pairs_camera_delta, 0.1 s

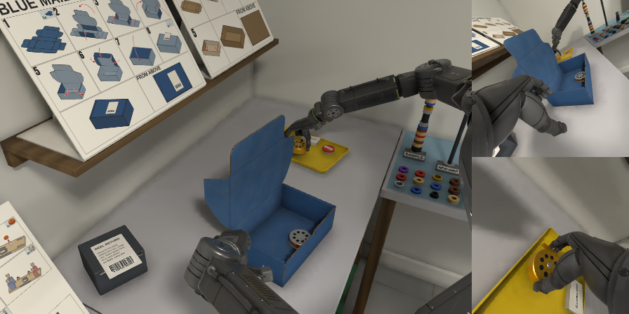R 214 -42 1360, -1 84 55, -82 -32 47, 66, tips 12 1 105, 20 79 105, 5 80 105, -8 34 49, -18 33 44. L 17 209 777, 19 67 72, -7 74 -67, 60, tips 13 -3 104, 18 -75 105, 3 -76 105, -11 -77 102, -23 -78 91. Base. Camera 1507, 0 -84 -54

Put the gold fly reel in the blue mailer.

R: position x=+8 y=+16 z=-78 rotation rx=+0.0 ry=-10.5 rz=-6.8 grip=-15 thumb thumb_x=+1 thumb_y=+16 thumb_z=+0 index index_x=-1 index_y=-8 index_z=+1 middle middle_x=+0 middle_y=-8 middle_z=+0 ring ring_x=+0 ring_y=+0 ring_z=+0 little little_x=+0 little_y=+0 little_z=+0 | L: position x=+0 y=+0 z=+0 grip=-1 thumb thumb_x=+0 thumb_y=+0 thumb_z=+0 index index_x=+0 index_y=+0 index_z=+0 middle middle_x=+0 middle_y=-1 middle_z=+0 ring ring_x=+0 ring_y=+0 ring_z=+0 little little_x=+0 little_y=-1 little_z=+0 | base forward=+0 left=+0 turn_left=+0.0
